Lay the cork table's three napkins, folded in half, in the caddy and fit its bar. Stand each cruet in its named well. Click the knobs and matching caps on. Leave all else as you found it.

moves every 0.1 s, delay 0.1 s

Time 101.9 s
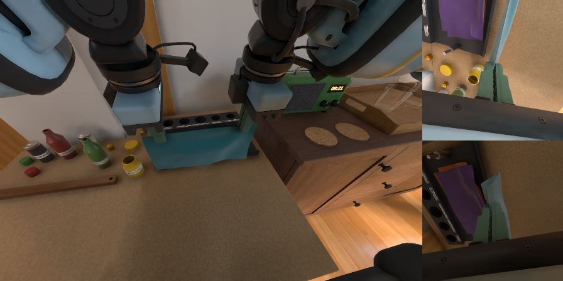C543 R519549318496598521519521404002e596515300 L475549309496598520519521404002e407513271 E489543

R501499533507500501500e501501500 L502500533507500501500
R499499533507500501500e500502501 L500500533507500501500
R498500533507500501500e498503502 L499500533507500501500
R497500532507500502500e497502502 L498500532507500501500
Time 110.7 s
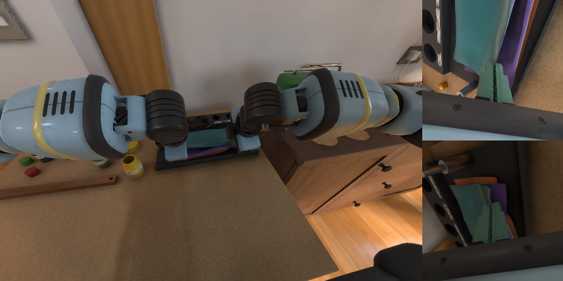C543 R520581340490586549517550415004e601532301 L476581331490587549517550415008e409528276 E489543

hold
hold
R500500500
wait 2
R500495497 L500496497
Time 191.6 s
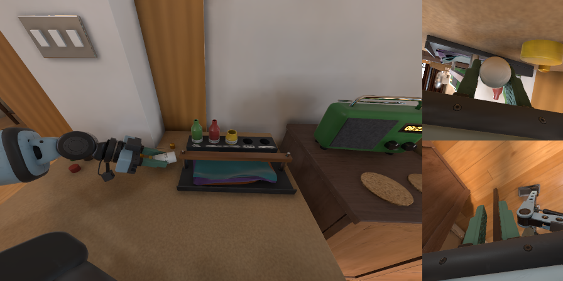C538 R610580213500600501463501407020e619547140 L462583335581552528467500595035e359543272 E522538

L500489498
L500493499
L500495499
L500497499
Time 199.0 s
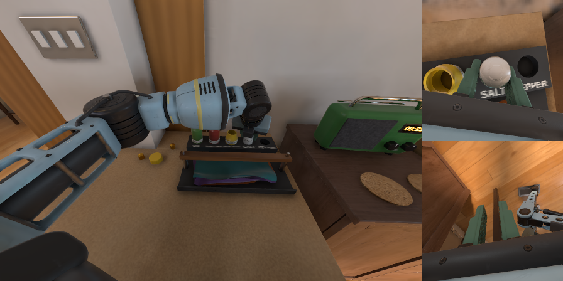C538 R610581213500600501463501407020e619547140 L537581362519586548593500462035e452537319 E522538

L500505500
L500504500
L500506499
L500500500
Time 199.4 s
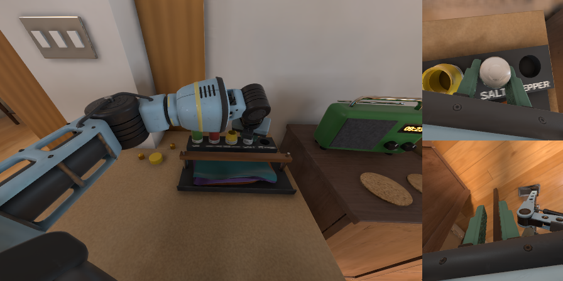C538 R610581214500600501463501407020e619547140 L537583363520585548593500462035e451538319 E522538

hold
hold
hold
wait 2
L500500500500500500515
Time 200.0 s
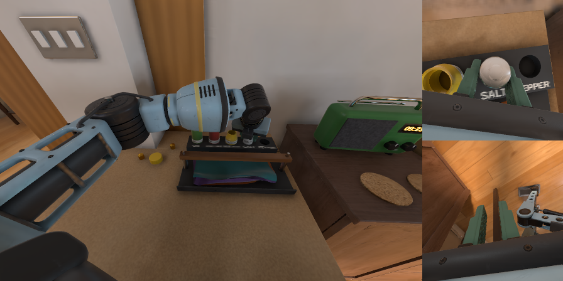C538 R610581213500600501463501407020e619547140 L537583363520586548593500462035e452538319 E522538

hold
hold
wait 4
L500500499
hold
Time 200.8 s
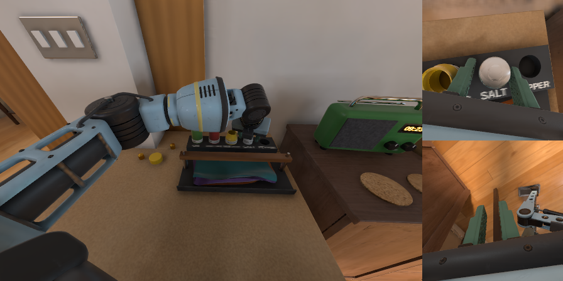C538 R610581213500600501463501407020e619547140 L537583363520586548593500462050e451538319 E522538

hold
hold
L499491498
L498480494
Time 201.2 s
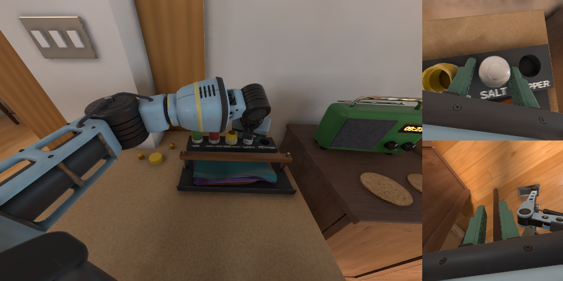C538 R610581213500600501463501407020e619547140 L537582362519586548593500462050e451538319 E522538

L494468486
L489465478499499501500
L482466473498498501500e485480500
L475473470497497501500e479481500
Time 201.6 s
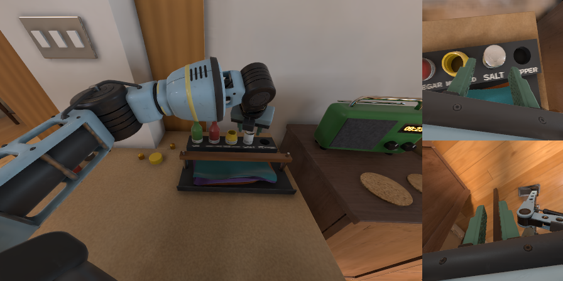C538 R610581213500600501463501407020e619547140 L534569355519586547593500463050e449533319 E522538

L467481472496496501500
L461488476496496502500
L456494483497495502500
L453497488497495501500
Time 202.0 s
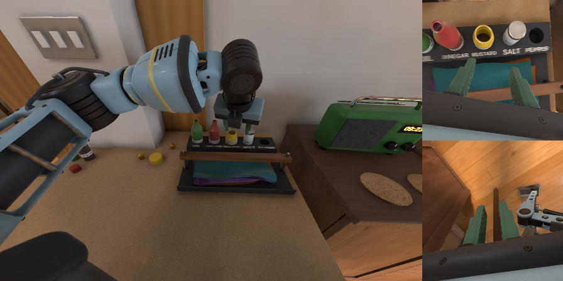C538 R610581213500600501463501407020e619547140 L519561344515588544595500468050e437527319 E522538

L451500490497495501500e456499496
L451500492497495501500
L451500494498496501500
L450501495497496501500
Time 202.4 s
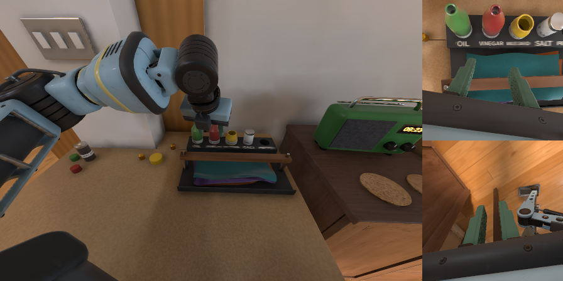C538 R610581214500600501463501407020e619547140 L499561340511590542597500475050e419528318 E522538

L451500496498496501500
L451500496498496501500
L451500497499495501500
L451501499499496500500e459504478
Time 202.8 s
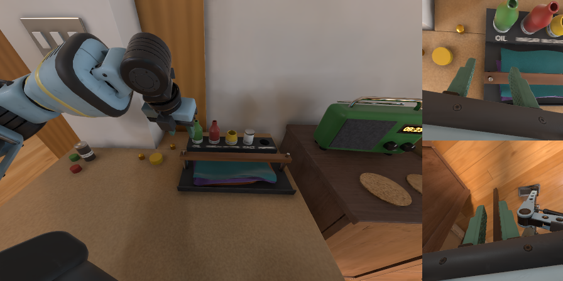C538 R610581214500600501463501407020e619547140 L477561338508591541598500481050e400530312 E522538

L451500500499496500500e460504474
L451500501499496500500e461506472
L452501501499496500500
L452500502500496500500
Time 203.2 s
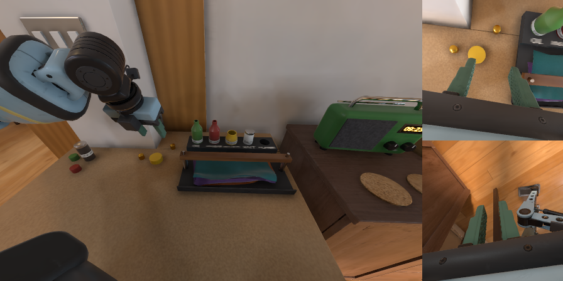C538 R610581213500600501463501407020e619547140 L456560338506591540599499487050e383532301 E522538

L452501502500495501500
L451502502500495501500
L451502502499496500500
L452502502499496500500
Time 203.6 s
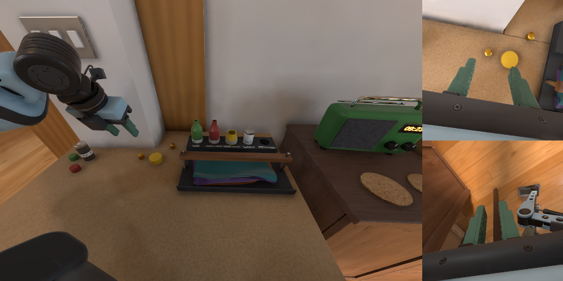C538 R610581213500600501463501407020e619547140 L434561339503591541600500493050e369536287 E522538

L452503501500496500500
L452503502500496500500
L452503502500496500500
L452505502500496501500
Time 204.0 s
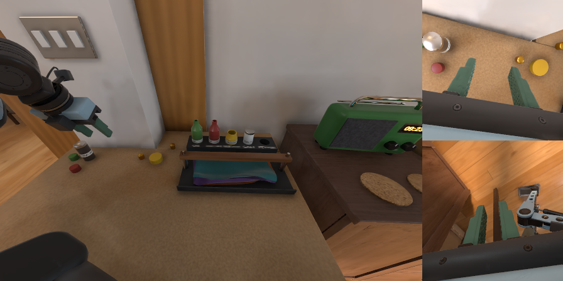C538 R610581213500600501463501407020e619547140 L413562340501591541600499499050e360540272 E522538

L453509502500497501500e489507472
L456512503500497500500e491509474
L466518505
L477523506500498500500
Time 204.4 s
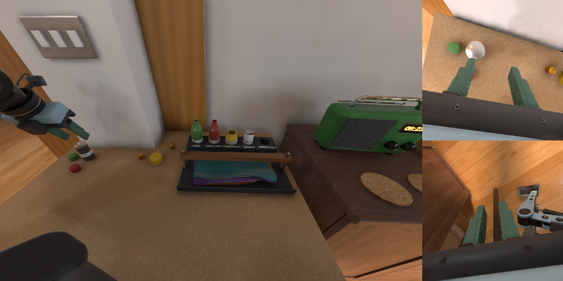C538 R610581213500600501463501407020e619547140 L394566341499591541600500503050e355543260 E522538

L485521505
L491514504
L495507502
hold
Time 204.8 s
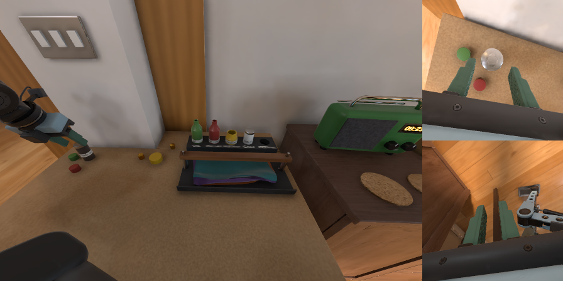C538 R610581213500600501463501407020e619547140 L388574343498591540600500505050e354544255 E522538

hold
hold
L501503501
L501507503
L500511504
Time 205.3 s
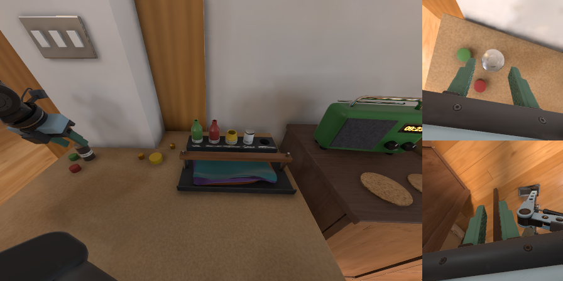C538 R610581213500600501463501407020e619547140 L388575343498591541600500505050e354544255 E522538

L499514505
L499514506
L500514506
L500513505
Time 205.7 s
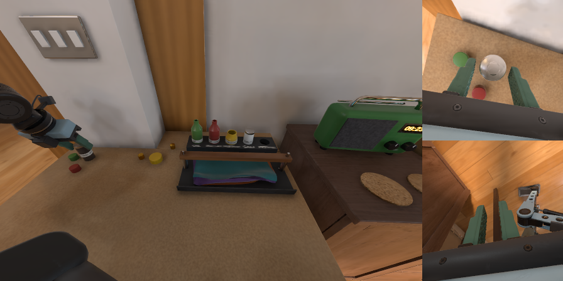C538 R610581213500600501463501407020e619547140 L388580346498591540600500505050e354543256 E522538

L500511504
L500507503
L500505502
L500503501
